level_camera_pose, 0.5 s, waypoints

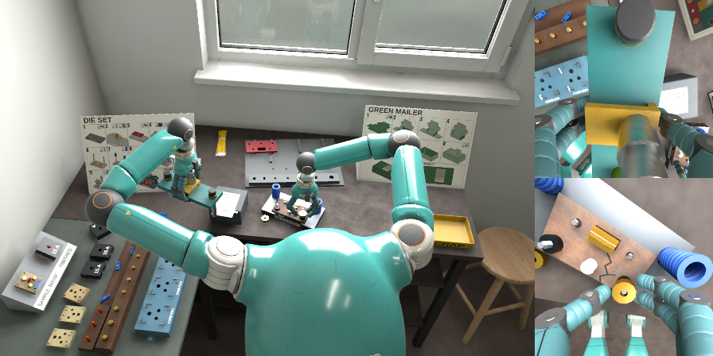R 136 1166 1034, 0 100 -1, 99 0 15, 29, tips 0 -24 145, 12 23 147, -12 23 147. L -238 990 976, 0 100 0, 44 0 90, 65, tips 0 41 145, 12 -41 146, -12 -41 146. Base. Camera 1979, 1 69 72, 100 -1 0
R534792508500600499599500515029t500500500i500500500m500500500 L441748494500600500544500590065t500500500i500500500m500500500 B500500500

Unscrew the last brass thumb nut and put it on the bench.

R534791508500600499592500538019t500501500i500490500m500489500 L441746494500600500544500590050t500453481i500540489m500541488
